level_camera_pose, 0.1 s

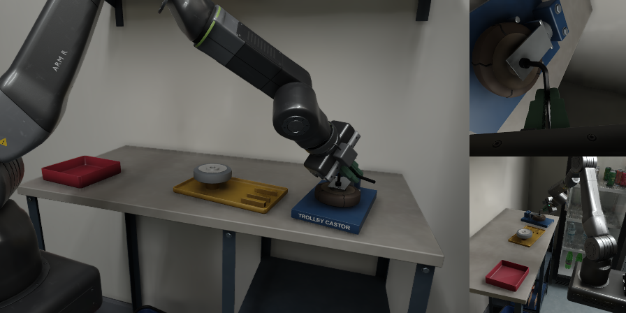R 258 226 665, 67 64 37, 55 -77 33, 6. Base. Camera 324, 0 27 96, 100 -2 0
R564556416567564537555423533006 B500500500

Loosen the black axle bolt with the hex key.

R564556416562570534560429536006
